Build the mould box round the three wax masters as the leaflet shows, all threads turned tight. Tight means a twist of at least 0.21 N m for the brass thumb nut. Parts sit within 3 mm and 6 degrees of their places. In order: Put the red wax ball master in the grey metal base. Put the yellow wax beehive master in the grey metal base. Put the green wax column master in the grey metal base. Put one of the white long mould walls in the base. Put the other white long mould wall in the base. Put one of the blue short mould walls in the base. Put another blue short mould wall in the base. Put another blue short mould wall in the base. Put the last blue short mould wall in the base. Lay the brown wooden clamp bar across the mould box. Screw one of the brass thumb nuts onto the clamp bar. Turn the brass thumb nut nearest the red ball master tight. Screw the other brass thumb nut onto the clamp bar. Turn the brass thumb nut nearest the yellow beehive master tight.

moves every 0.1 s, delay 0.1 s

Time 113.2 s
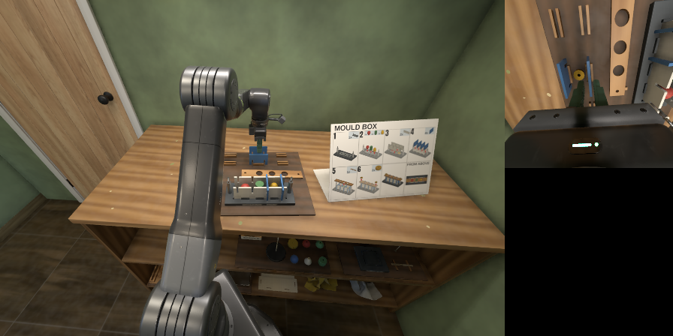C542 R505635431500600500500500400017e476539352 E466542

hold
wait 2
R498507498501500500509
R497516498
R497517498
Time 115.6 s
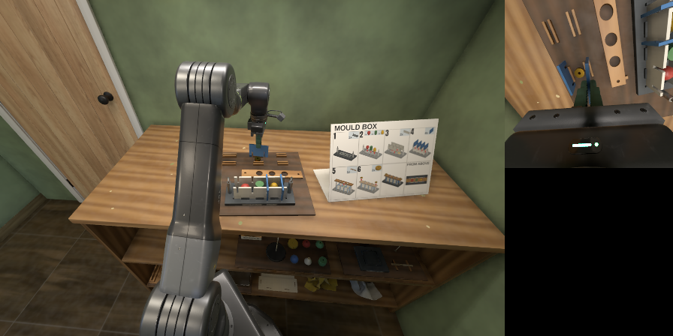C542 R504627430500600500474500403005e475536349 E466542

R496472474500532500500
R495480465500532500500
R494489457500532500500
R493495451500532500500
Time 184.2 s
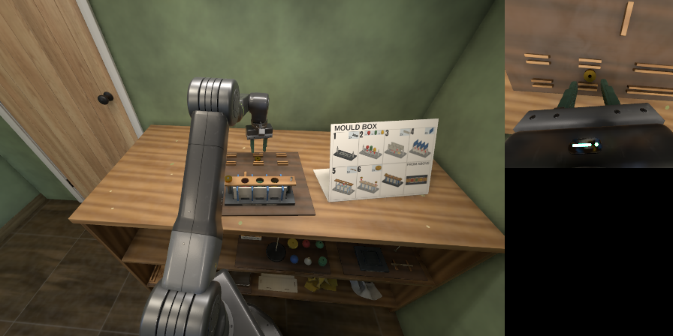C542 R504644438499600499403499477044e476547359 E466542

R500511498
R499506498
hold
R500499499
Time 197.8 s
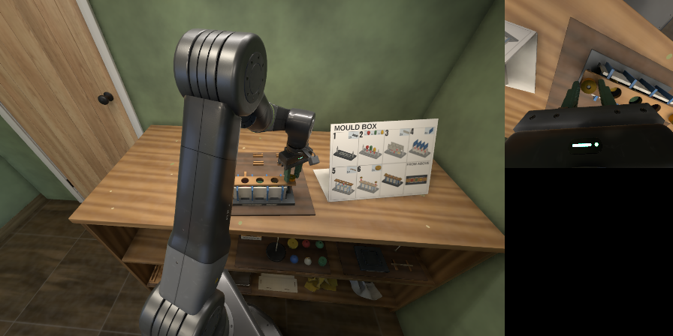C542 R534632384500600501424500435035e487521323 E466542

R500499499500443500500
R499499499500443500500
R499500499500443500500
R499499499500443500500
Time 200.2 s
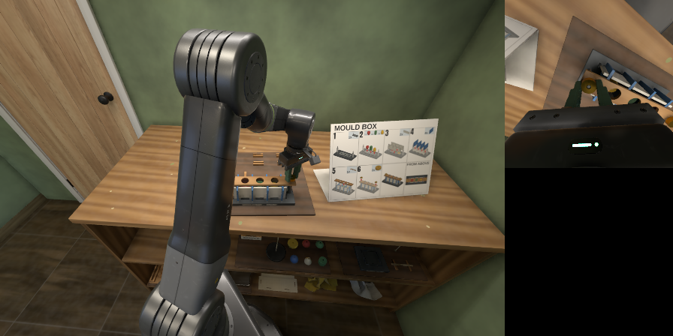C542 R534632384500600501410501457027e487520323 E466542

R500499498500557500500
R500499498500557500500
R499499498500557500500
R499499498500557500500
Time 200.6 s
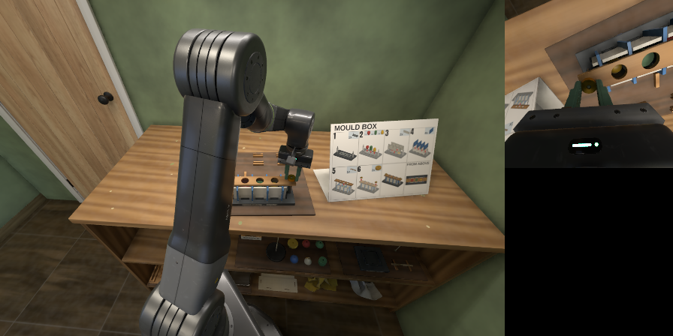C542 R534632384501600500413500549027e486520323 E466542

R499499498500557500500
R499499498500557500500
R499499498500557500500
R499499498500557500500
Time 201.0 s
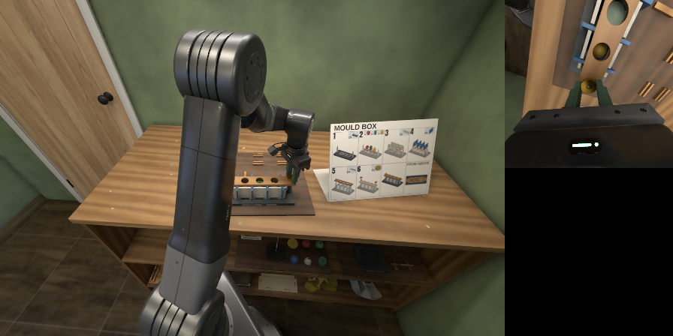C542 R534632384501600500479500598027e486521324 E466542

R499499498500557500500
R499499498500557500500
R499499498500557500500
R499499499500556500500
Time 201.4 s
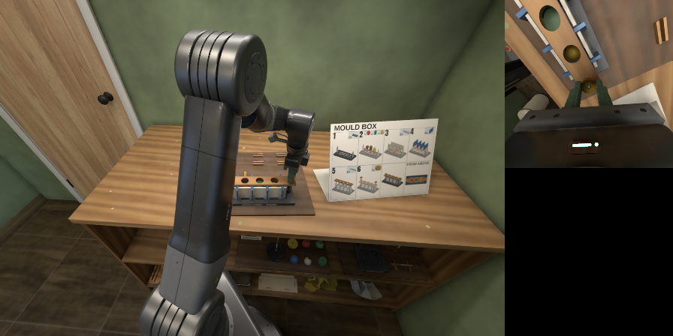C542 R534632384500600499559501581027e487521324 E466542

R499499499500556500500
R499499499500557500500
R499499499500557500500
R499499499500556500500
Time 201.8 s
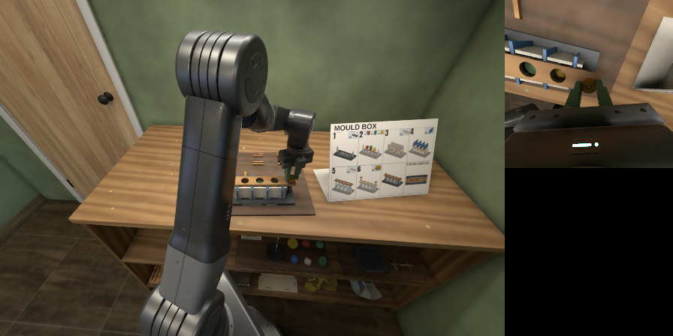C542 R534633384499600500598501520027e487521324 E466542

R499499499500538500500
R499499499500516500500
hold
hold
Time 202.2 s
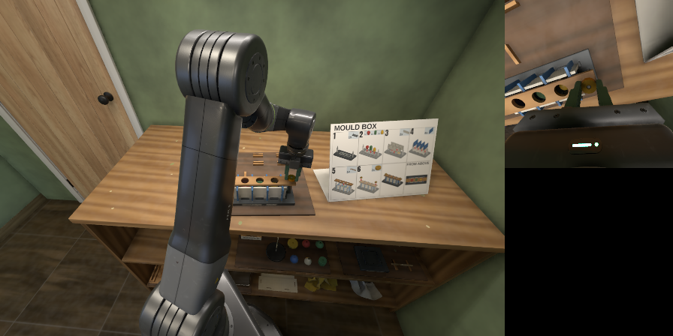C542 R534633384499600500597501475027e487521324 E466542

R499499499500500500510
R499499499500500500508
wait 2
R499500499500498500500
R500500499500481500500
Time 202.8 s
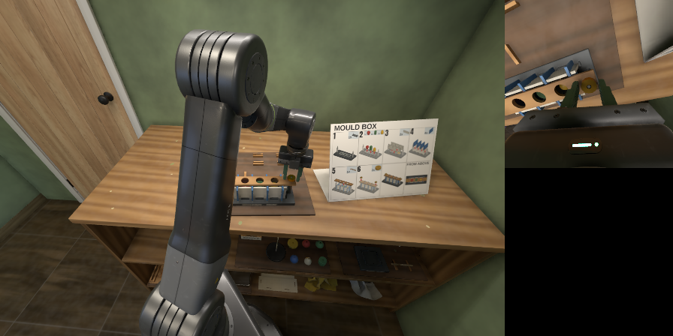C542 R533632384499600500597501476035e487521324 E466542

R500499499500459500500
R500499499500446500500
R499499499500443500500
R499500500500443500500
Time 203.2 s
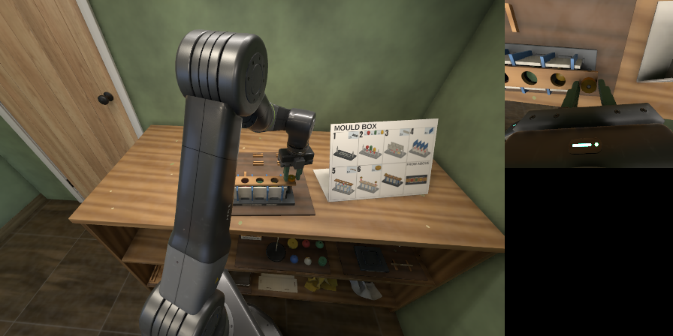C542 R534633384499600499593501536035e487521324 E466542

R499500500500443500500
R500499499500443500500
R500499499500443500500
R500499499500443500500
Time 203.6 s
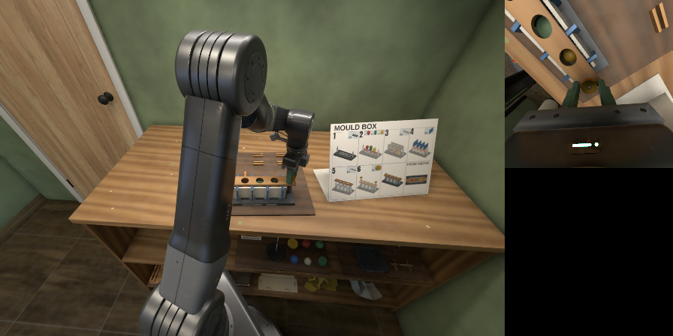C542 R534633384500600499545501589035e487521324 E466542

R499500499500443500500
R499499499500444500500
R500499500500444500500
R500499500500443500500
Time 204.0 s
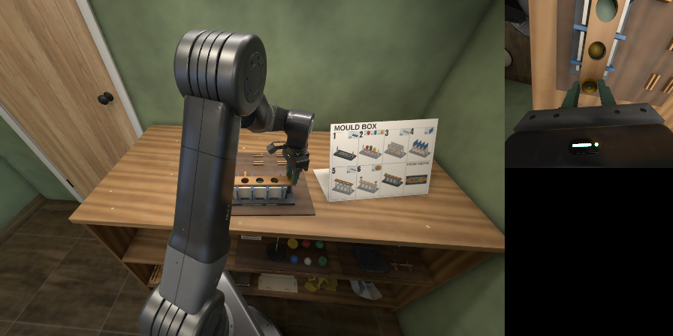C542 R534633384501600500453501589035e486521324 E466542

R500499500500443500500
R499499499500443500500
R499499499500443500500
R499500499500443500500
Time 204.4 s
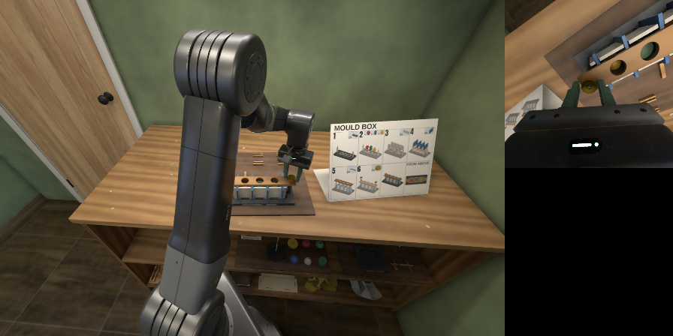C542 R534633384501600500403500524035e486520323 E466542

R499500500500443500500
R499499499500443500500
R499499499500443500500
R500499499500444500500
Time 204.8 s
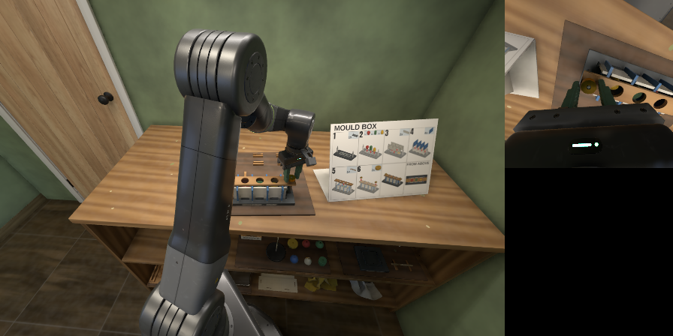C542 R534632384500600501418500443035e487520323 E466542

R500500500500444500500
R499499499500443500500
R499499499500443500500
R499499499500443500500
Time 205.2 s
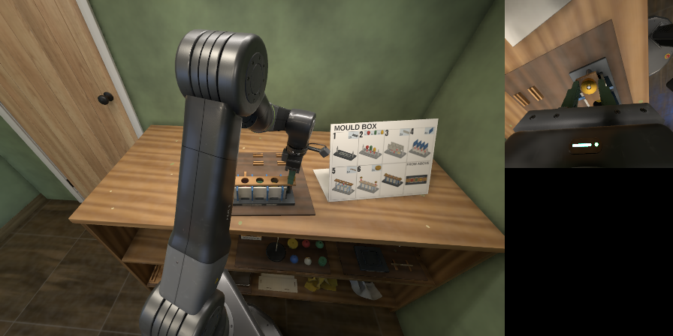C542 R534632384499600500488500401035e487521324 E466542

R499500499500445500500
R499500499500462500500
R499499499500484500500
hold
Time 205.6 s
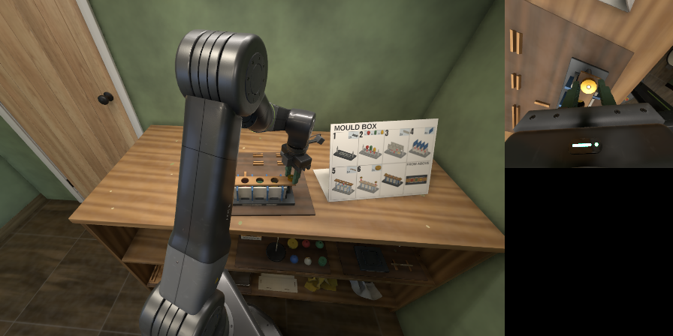C542 R533633384499600500551500414035e487521324 E466542

hold
R500500499500500500487
hold
hold
hold
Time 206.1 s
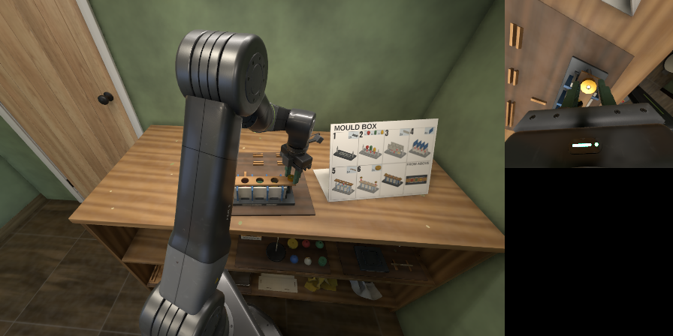C542 R534633384499600500552500414028e487521324 E466542

hold
hold
R499499499500502500493
R499499499500519500500
R499499499501542500500
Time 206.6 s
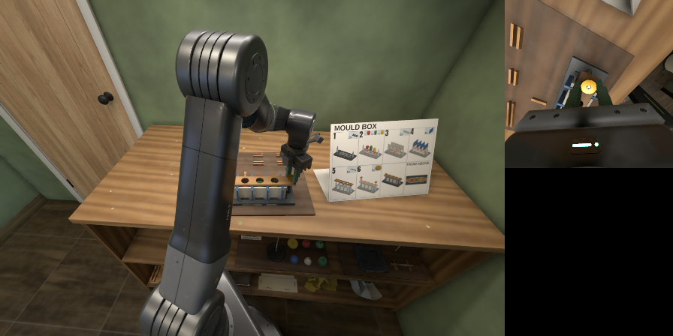C542 R534633384499600500548500412027e487521324 E466542

R499499499501554500500
R499499499500556500500
R500499499500557500500
R500499499500557499500
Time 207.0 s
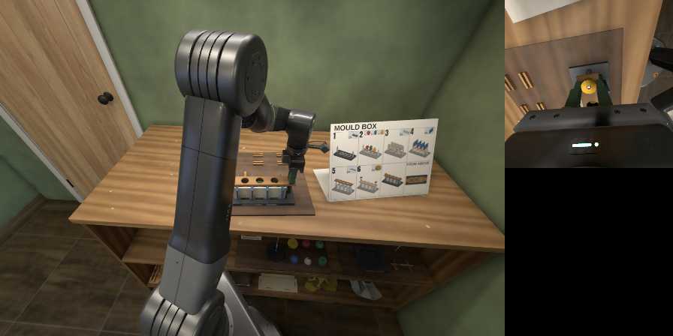C542 R533633384499600501472500404027e487521323 E466542

R500499499500557499500
R500499499500557500500
R500499499500557500500
R500499499500557499500
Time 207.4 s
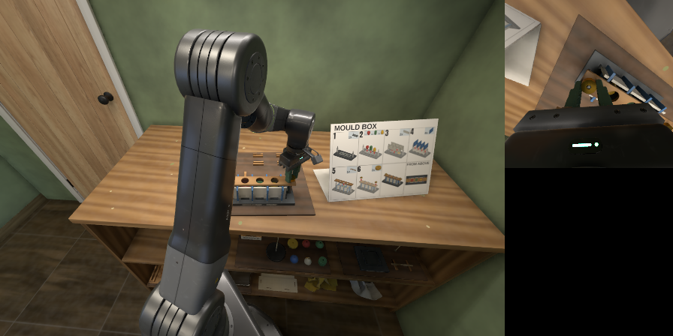C542 R534633384500600501410500457027e487521324 E466542

R500499499500557499504
R500499499500557499500
R500499499500557499500
R499499498500557499500
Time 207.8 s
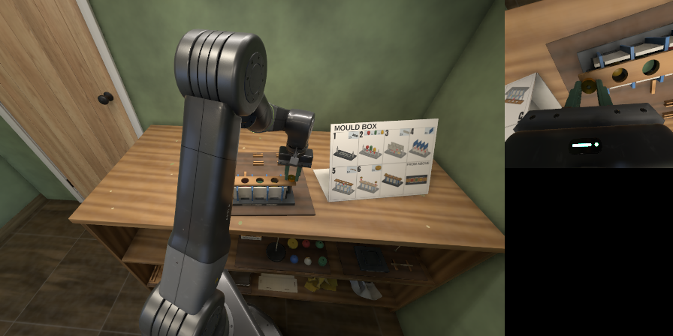C542 R534633384500600500408500539027e487521324 E466542

R499499498500557499500
R499499498500556499500
R499499498500556500500
R499499498500557500500
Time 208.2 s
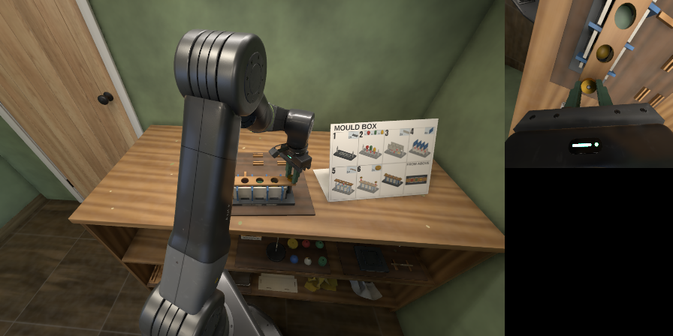C542 R534633384501600500458500591027e486521324 E466542

R499499498500557500500
R499499498500557500500
R499499499500557500500
R499499499500557500500
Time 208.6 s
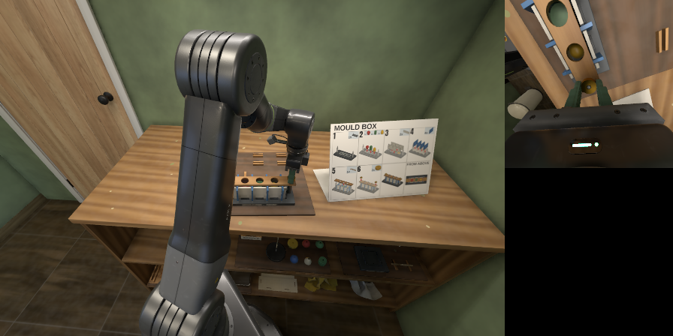C542 R534633384500600500540500592027e487521324 E466542

R499499499500557500500
R499499499500557500500
R499499499500557500500
R499499499500555500500
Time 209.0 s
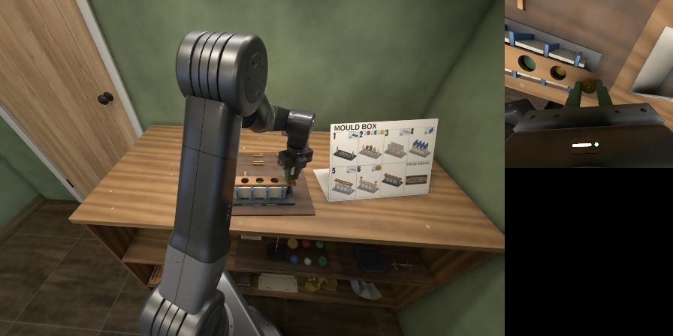C542 R534633384499600500598501520027e487521324 E466542

R499499499500538500500
R499499499500516500500
hold
hold
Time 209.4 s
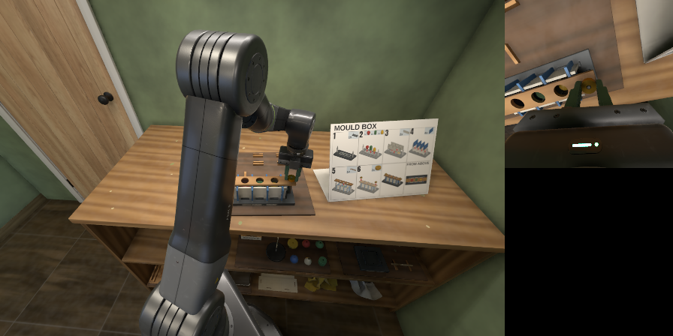C542 R533633384499600500597501476027e487521324 E466542

R499499499500500500510
R499499499500500500508
hold
hold
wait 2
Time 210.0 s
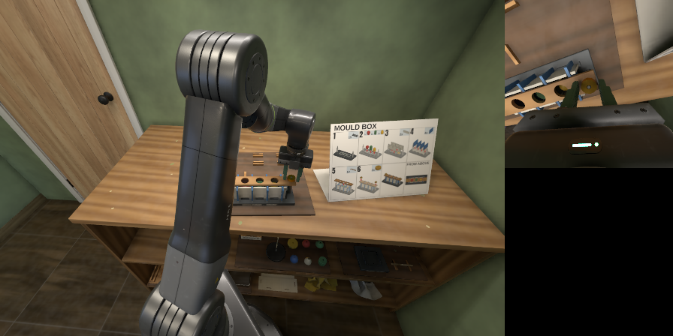C542 R533633384499600500597501476035e487521324 E466542

R500500499500498500500
R500500499500481500500
R500499499500459500500
R499499499500446500500
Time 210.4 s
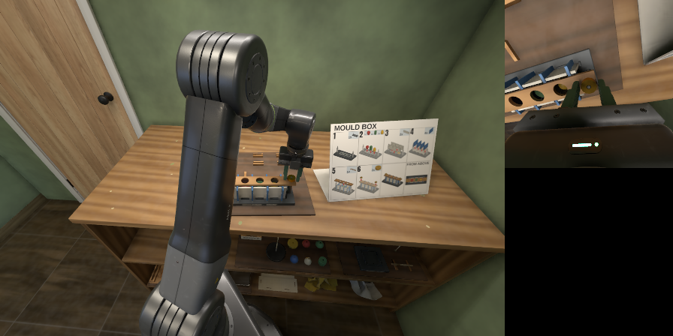C542 R534633384499600500599501487035e487521324 E466542

R499499499500443500500
R499500499500443500500
R500500499500443500500
R500499499500443500500
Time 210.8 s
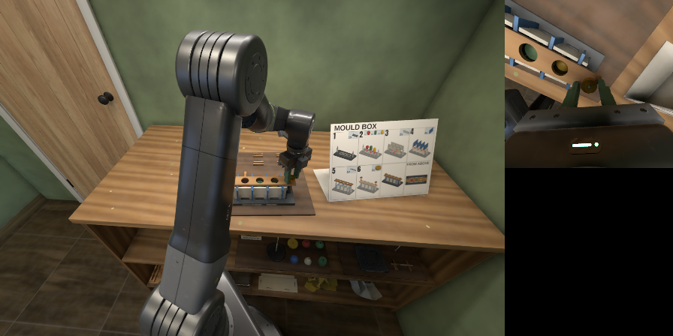C542 R534633384500600499577501563035e487521324 E466542

R499499500500444500500
R499499500500444500500
R500499499500443500500
R500499499500443500500
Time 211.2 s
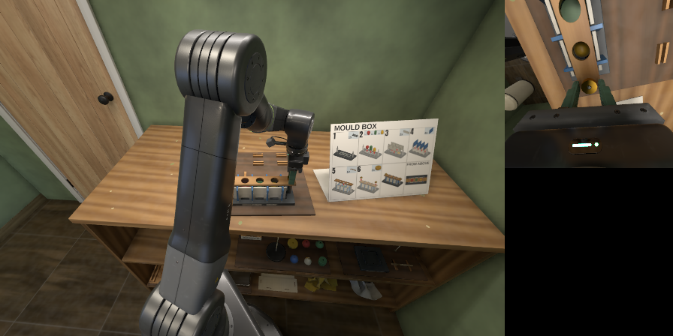C542 R534633384501600499494501600035e487521324 E466542

R500499500500443500500
R499499500500443500500
R499500499500443500500
R499500499500443500500
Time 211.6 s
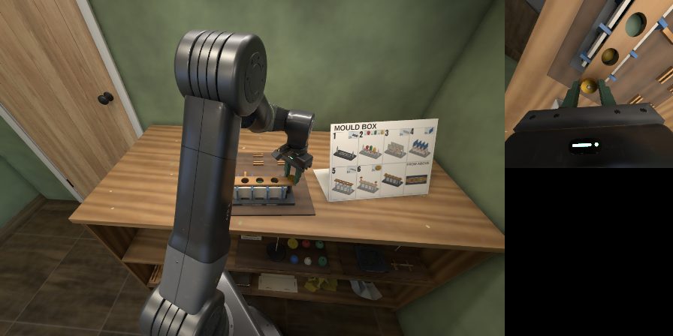C542 R534633384501600500421500561035e486521324 E466542

R500499499500443500500
R500499500500443500500
R499499500500444500500
R499499499500444500500
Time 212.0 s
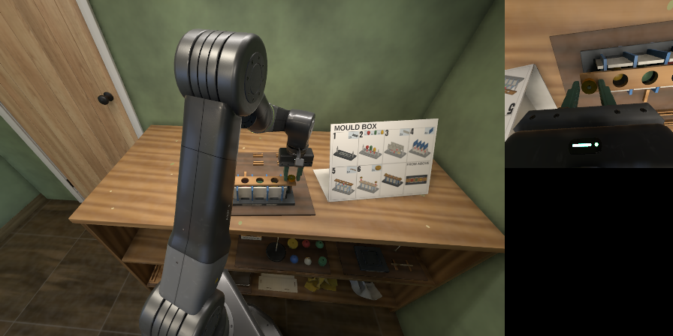C542 R534633384500600501402500481035e487521324 E466542

R499499499500443500500
R499500499500443500500
R499500499500443500500
R499499499500443500500
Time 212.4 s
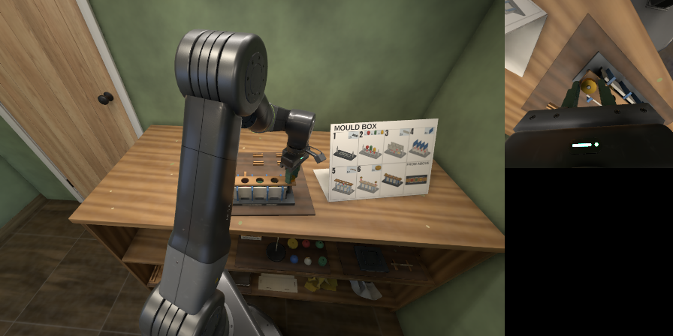C542 R534633384499600501448500414035e487521324 E466542

R500499499500443500500
R500499499500443500500
R499500499500445500500
R499500499500462500500
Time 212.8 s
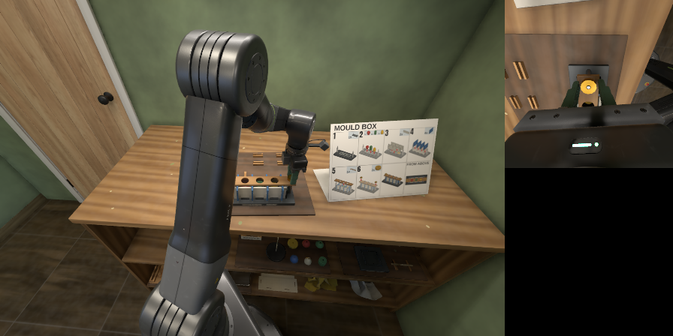C542 R534633384499600500520500402035e487521324 E466542

hold
R499499499501497500500
hold
hold
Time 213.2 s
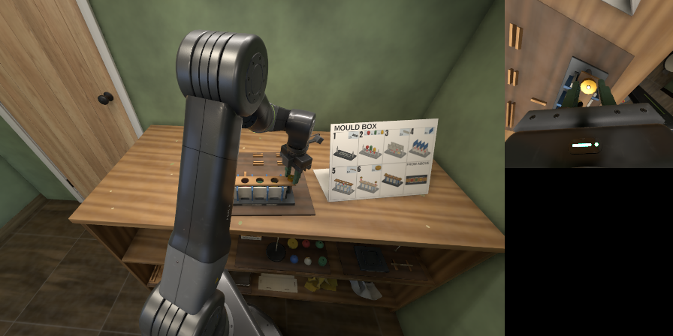C542 R533633384499600500552501414035e487521324 E466542

R500499500500500500487
hold
hold
hold
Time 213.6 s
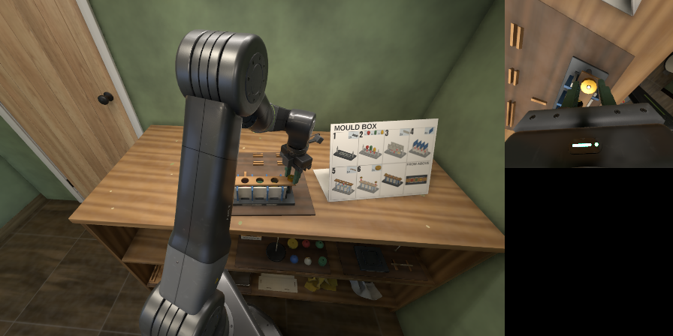C542 R534633384499600500552501414035e487521324 E466542

R499500499500502500500
R499500499500519500500
R499500499500542500493
R499500499500554500500
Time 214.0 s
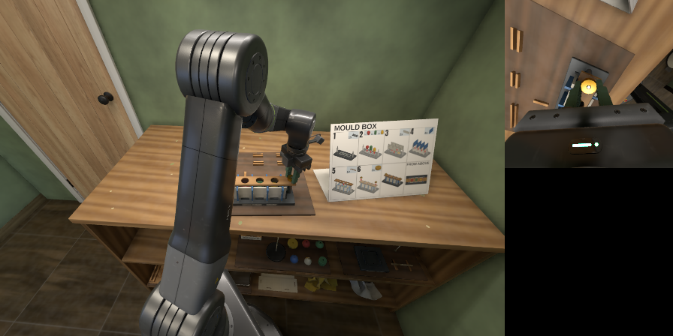C542 R534633384499600501534501406027e487521324 E466542

R499500499500556500500
R500500499500557500500
R500500499500557500500
R500500499500557500500
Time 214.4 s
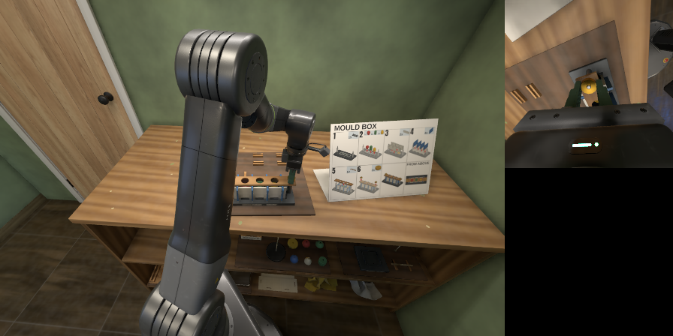C542 R534633384500600501453501412027e487521324 E466542

R500500499500557500500
R500500499500557500500
R500500499500557500500
R499500499500557500500
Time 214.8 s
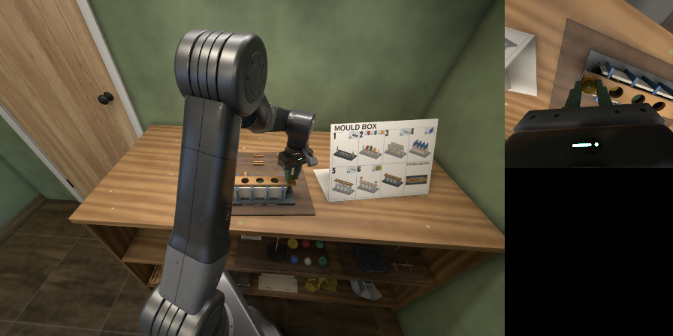C542 R534633384500600501403500477027e487521324 E466542

R499500499500557500500
R499500499500557500500
R500500498500557500500
R500500498500557500500
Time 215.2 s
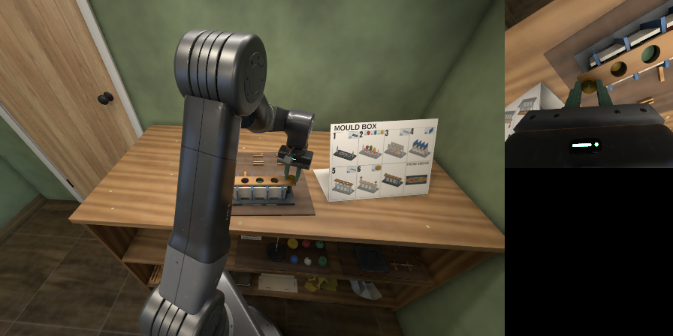C542 R534633384501600500413500549027e487521324 E466542

R499500498500557500500
R499500498500557500500
R499500498500557500500
R499500499500557500500
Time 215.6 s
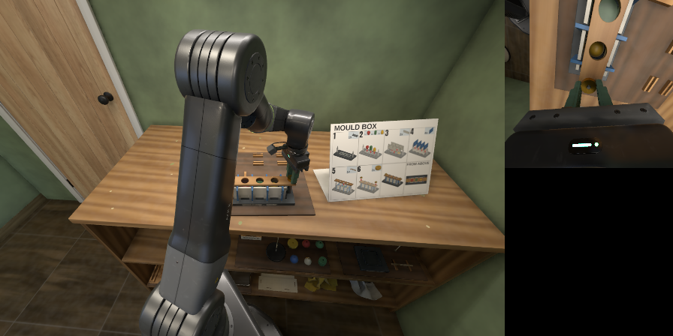C542 R534633384501600500479500598027e487521324 E466542

R499500499500557500500
R499500499500557500500
R499500499500557500500
R499500499500557500500
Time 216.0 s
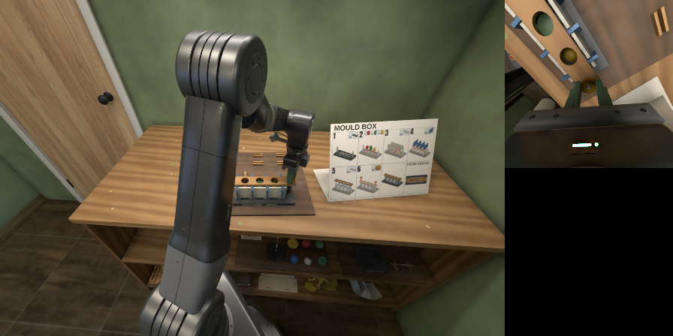C542 R534633384500600499559501581027e487521324 E466542

R499500499500557500500
R499500499500557500500
R499500499500555500500
R499500499500538500500
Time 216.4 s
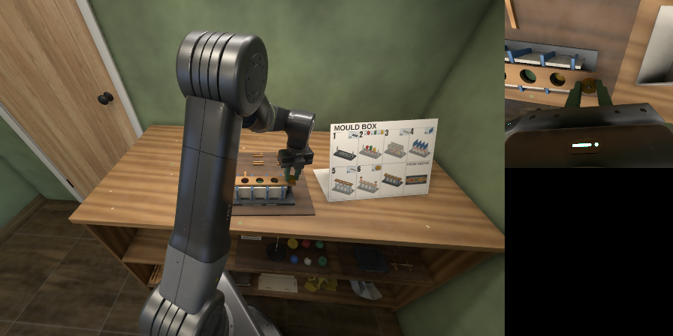C542 R534633384499600500600501499027e487521324 E466542

R499500499500516500500
hold
R499500499500500500504
R499500499500500500510
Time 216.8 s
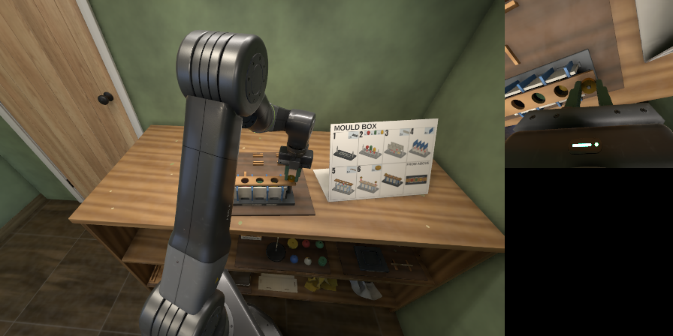C542 R534633384499600500597501475027e487521324 E466542

R499500499500500500508
hold
hold
R500499499500498500500
R500499499500481500500
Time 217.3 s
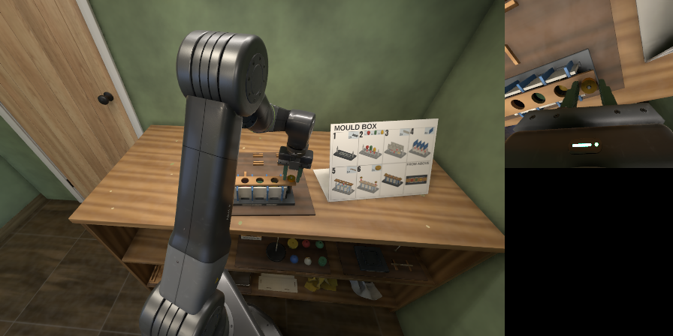C542 R533633384499600500597501475037e487521324 E466542

R500499499500459500500
R499499500500446500500
R499499500500443500500
R499500499500443500500
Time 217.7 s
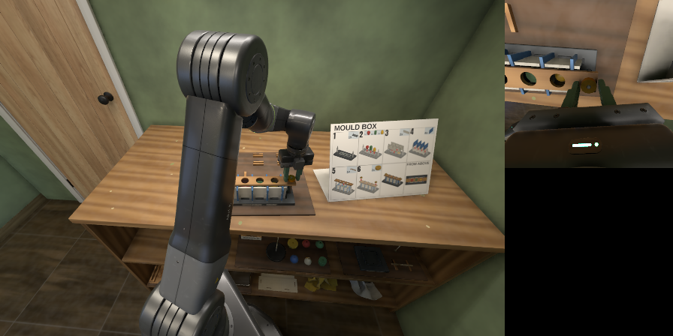C542 R534633384499600499593501536035e487521324 E466542

R500500499500443500500
R500499499500443500500
R500499499500443500500
R499499499500444500500
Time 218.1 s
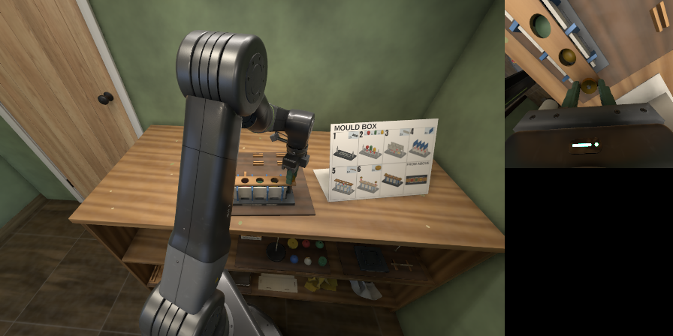C542 R534633384500600499535501594035e487521324 E466542

R499499500500444500500
R500499500500443500500
R500499499500443500500
R500499499500443500500
